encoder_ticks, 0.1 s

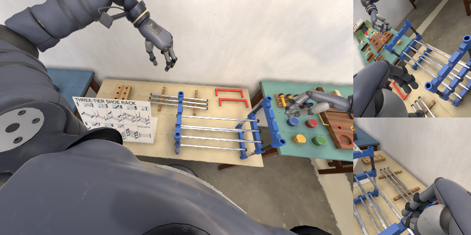R joints 44 55 -37 83 115 -80 -32, 506 -266 395, -35 40 -85, 58 80 14, 0, tips 15 41 125, 24 51 126, 6 52 125, -10 40 66, -21 40 60. L joints 82 69 -71 109 119 -77 -50, 440 244 485, 0 -1 -100, -2 100 -1, 36, tips 14 -21 124, 24 -72 125, 6 -72 125, -10 -41 65, -22 -39 59. Torso joints 830. Base. Head 25 63. Camera 108 26 821, 41 19 -89, 42 -91 0
2554,2678,1625,2989,3355,1137,1679,0,15,41,125,24,51,126,6,52,125,-10,40,66,-21,40,60,2976,2836,1240,3286,3405,1174,1475,36,14,-21,124,24,-72,125,6,-72,125,-10,-41,65,-22,-39,59,830,0,0,2048,2333,2765

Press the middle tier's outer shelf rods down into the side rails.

2647,2636,1538,3047,3214,1129,1880,0,16,52,120,22,44,123,6,47,122,-10,40,64,-21,40,58,3031,2804,1233,3177,3446,1073,1394,36,14,-21,124,24,-72,125,6,-72,125,-10,-40,65,-21,-39,59,830,0,0,2048,2333,2765
